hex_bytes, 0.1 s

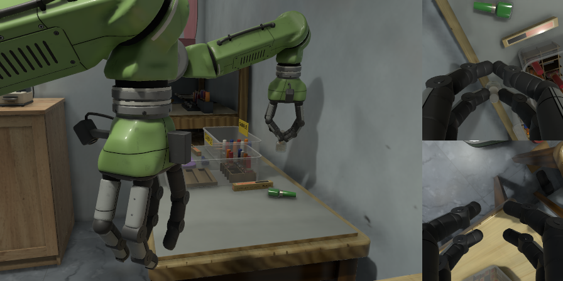R -71 203 337, -1 100 0, 38 0 92, 24, tips 18 -20 147, 18 20 147, -18 20 146, -18 -20 146. L 191 181 833, 2 99 13, -99 0 17, 0, tips 19 6 146, 18 -7 146, -18 -10 147, -18 14 147. Base. Camera 337, 0 23 97, 100 -1 0

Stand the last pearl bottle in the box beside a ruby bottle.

800800800800800800CE980080080080080080080080080080080080080285E7D181D873990FF3800800800800800800800800800800800800800800800
